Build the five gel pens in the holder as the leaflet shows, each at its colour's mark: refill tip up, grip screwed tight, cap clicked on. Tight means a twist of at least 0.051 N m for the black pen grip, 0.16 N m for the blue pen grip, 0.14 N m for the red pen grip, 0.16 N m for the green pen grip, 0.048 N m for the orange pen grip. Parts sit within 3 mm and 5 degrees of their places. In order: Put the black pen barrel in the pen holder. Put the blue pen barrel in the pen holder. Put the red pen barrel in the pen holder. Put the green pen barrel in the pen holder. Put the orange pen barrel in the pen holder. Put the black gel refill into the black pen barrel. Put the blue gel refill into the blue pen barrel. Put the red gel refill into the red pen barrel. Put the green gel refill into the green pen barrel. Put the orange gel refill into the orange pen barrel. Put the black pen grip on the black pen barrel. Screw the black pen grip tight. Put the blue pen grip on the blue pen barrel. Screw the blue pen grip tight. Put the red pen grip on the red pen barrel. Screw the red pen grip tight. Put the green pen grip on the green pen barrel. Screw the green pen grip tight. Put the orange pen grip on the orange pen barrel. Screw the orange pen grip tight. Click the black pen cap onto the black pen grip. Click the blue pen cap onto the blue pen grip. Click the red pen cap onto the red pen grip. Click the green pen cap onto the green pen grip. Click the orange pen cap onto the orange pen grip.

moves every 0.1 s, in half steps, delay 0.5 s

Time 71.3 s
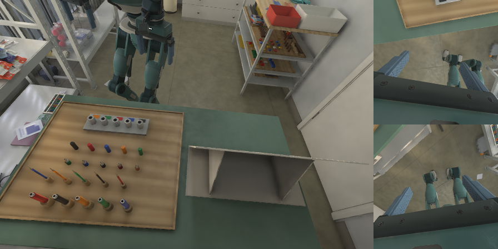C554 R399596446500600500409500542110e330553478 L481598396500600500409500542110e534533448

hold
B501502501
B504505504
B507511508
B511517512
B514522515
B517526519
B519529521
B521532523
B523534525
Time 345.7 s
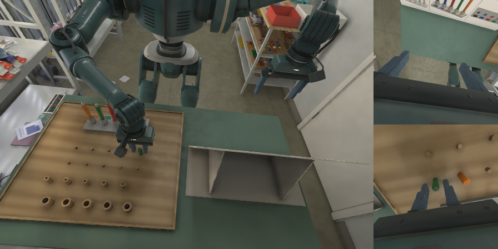C554 R472648325500600500400500504032e419581377 L583598357500600500400500506110e613533425

hold
hold
hold
R500498500
R500484500
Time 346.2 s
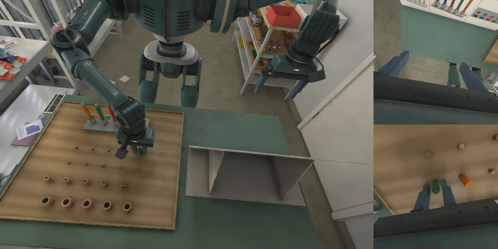C554 R472649325500600500400500504016e419582377 L583598357500600500400500506110e613533425

R500468500
R500446500
R500424500
R500408500
R497404503
R486406511
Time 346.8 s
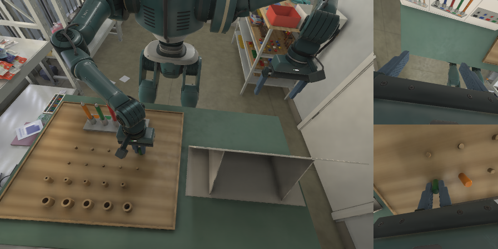C554 R472646325500600500400500504014e418580377 L583598357500600500400500506110e613533425

R470414524
R448436538
R432462551
R424484559e411486540
R421498561
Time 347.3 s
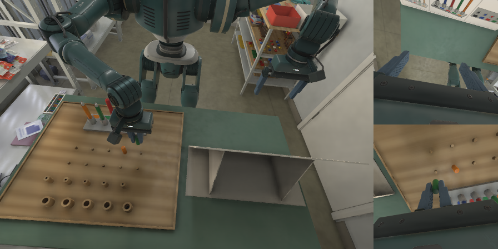C554 R471624326500600500400500504014e414568377 L583598357500600500400500506110e613533425

R418506562
R421508561
R425506557
R434506552
R449506541
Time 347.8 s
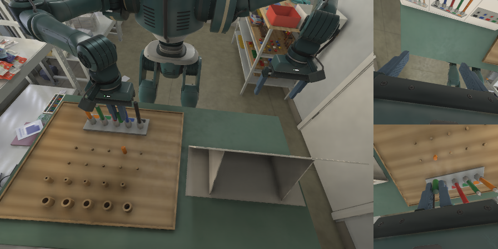C554 R455612338500600499400500504014e392563386 L583598357500600500400500506110e613533425

R466504527
R484502512
hold
R500500500
hold
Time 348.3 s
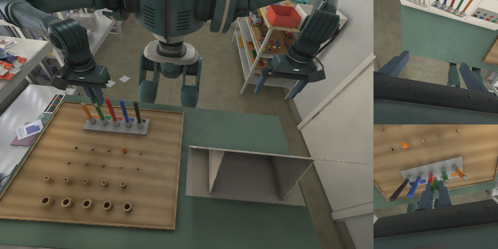C554 R435613354500600500400500504014e374564401 L583598357500600500400500506110e613533425

R500502500
R499510497
R499520497
R499526497501500498500
R500526500
R500520500
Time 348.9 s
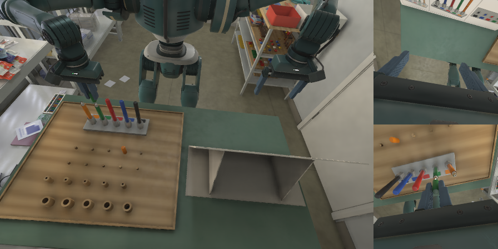C554 R431613356500600500400500504014e372565403 L583598357500600500400500506110e613533425

R500514500
R500512500
R500514500
R499514502
hold
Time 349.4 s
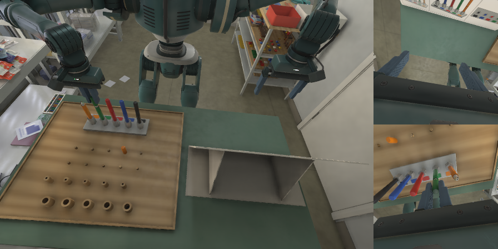C554 R431619356501600501400501504014e372567403 L583598357500600500400500506110e613533425

hold
R498506499
R498502499502500501515
R500500500500500500510
R500500500500500500500
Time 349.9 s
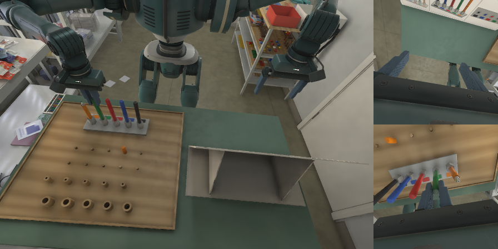C554 R431620356501600500400501504014e372567403 L583598357500600500400500506110e613533425

hold
R500498500
R500484500
R503466497500500500508
R517454481
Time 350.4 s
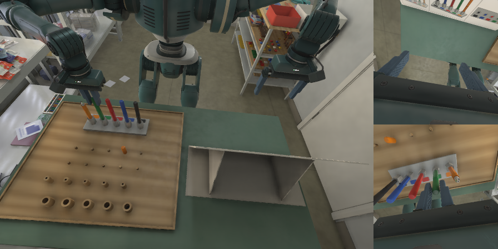C554 R431620355501600501400501504024e372568403 L583598357500600500400500506110e613533425

R532454462
R550474441
R564498423
R567524422497500501500e579498439
R562544429
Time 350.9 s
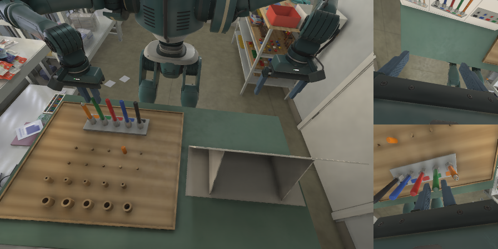C554 R432615355501600501400501504031e374565401 L583598357500600500400500506110e613533425

R550568441
R537588455
R526596466
R520592474
R514572482
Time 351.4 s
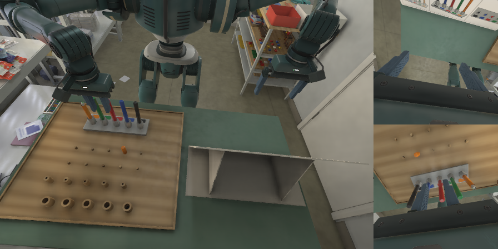C554 R449614335500600500400500504032e393564386 L583598357500600500400500506110e613534425

R509548489
R504524495
hold
R500500500500500500500
hold
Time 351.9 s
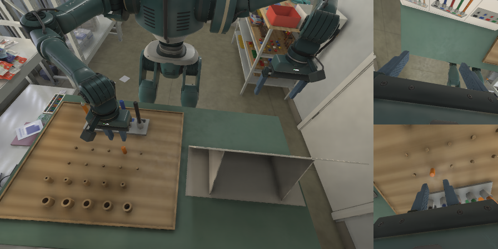C554 R457637326500600500400500504032e404575380 L583598357500600500400500506110e613534425

hold
R500508500 Le501490498
R500520500
R500530500
R499536502
R500530500
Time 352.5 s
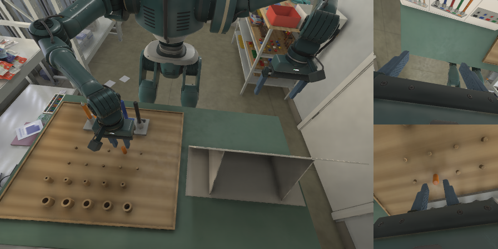C554 R457640326500600500400500504032e405576380 L583598357500600500400500506110e613534425

R500524500
R500512500
hold
R500500500500500500468
hold
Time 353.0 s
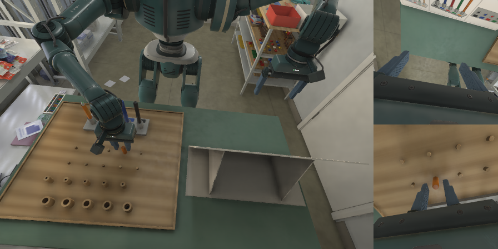C554 R457647326500600500400500504032e406579380 L583598357500600500400500506110e613533425

hold
hold
hold
hold
R500496500
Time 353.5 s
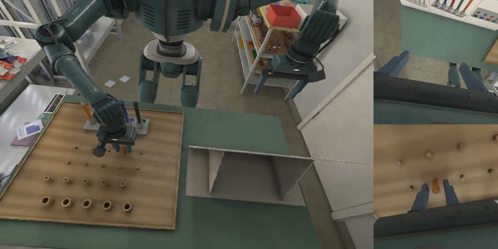C554 R457649326500600500400500504024e407580380 L583598357500600500400500506110e613533425

R500482500
R500462500
R500436500
R500414500
R499398502
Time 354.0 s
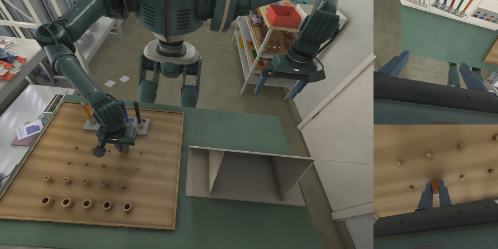C554 R457648326500600500400500504014e407580380 L583598357500600500400500506110e613533425

R492394508
R473404521
R453420538
R432452555
R419480565
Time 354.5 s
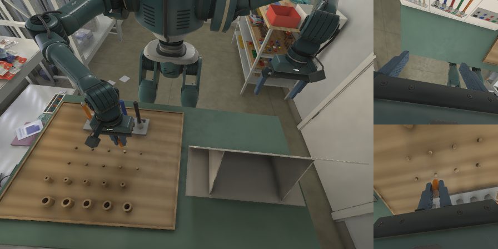C554 R457630326500600500400500504014e404571380 L583598357500600500400500506110e613532425

R415498570
R414504572
R418506569
R425506561
R442506547
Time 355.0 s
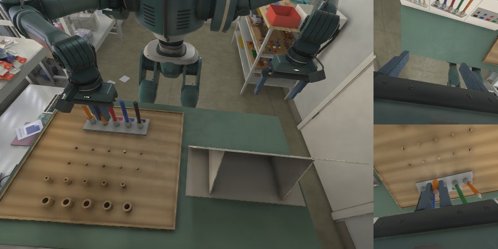C554 R440612339500600500400500504014e387563389 L583598357500600500400500506110e613533425

R462504532
R482502516
hold
hold
hold
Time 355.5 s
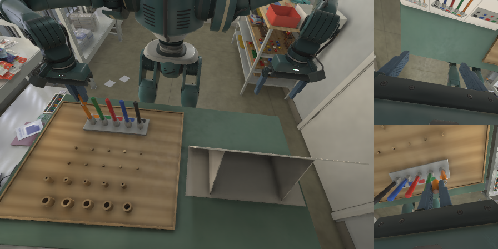C554 R422613354500600500400500504014e368564408 L583598357500600500400500506110e613533425

R501512498
R499522497
R499526497
R501524498e499502502
R500518500
R500514500500500500500
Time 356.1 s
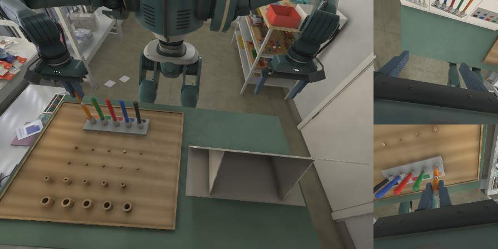C554 R420613356500600500400500504014e367565410 L583598357500600500400500506110e613533425

R500512500
R500514500
hold
hold
R499506502
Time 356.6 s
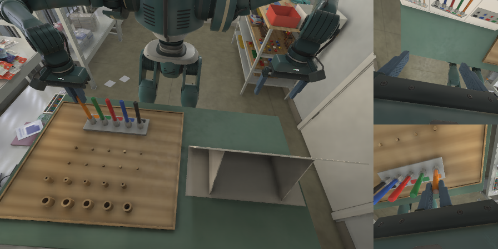C554 R419619356500600500400500504014e367566410 L583598357500600500400500506110e613532425

R499502502502500501514
R500502500502500501510
R500500500
hold
R500496500
R500486500
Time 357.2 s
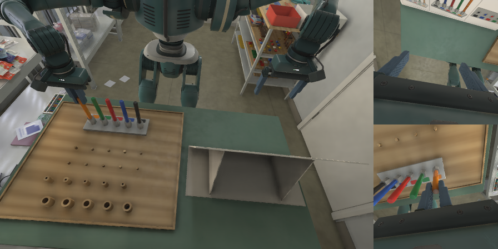C554 R420620356500600500400500504016e367566410 L583598357500600500400500506110e613532425

R500472500
R496450500
R489432504500500500536
R469428515
R448436525
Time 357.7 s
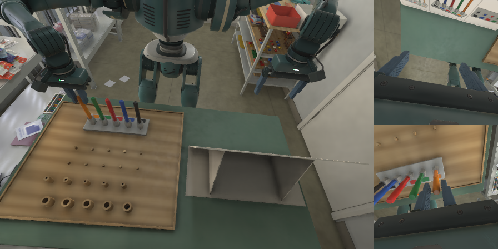C554 R419619356500600501400500504024e367566410 L583598357500600500400500506110e613532425

R439448530
R443458530
R456472525
R469482515500500500500
R487492505
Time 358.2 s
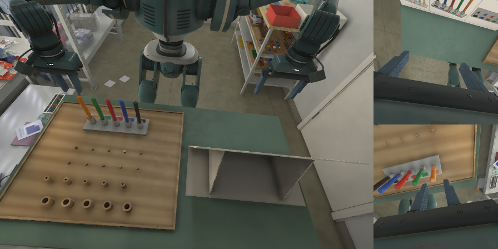C554 R415604358500600501400500504043e364561415 L583598357500600500400500506110e613532425

R496498500
R500500500
hold
hold
hold
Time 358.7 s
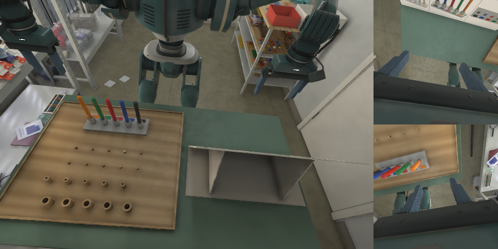C554 R402595364500600500400500504060e360560423 L583598357500600500400500506110e613532425

hold
hold
hold
hold
hold
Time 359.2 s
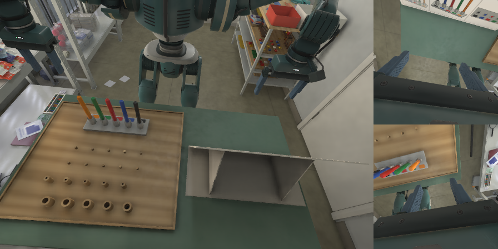C554 R402595364500600501400500504060e360560423 L583598357500600500400500506110e613532425

hold
hold
hold
hold
hold
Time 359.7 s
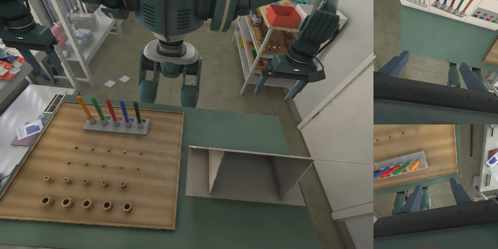C554 R402595364500600501400500504060e360560423 L583598357500600500400500506110e613532425

done
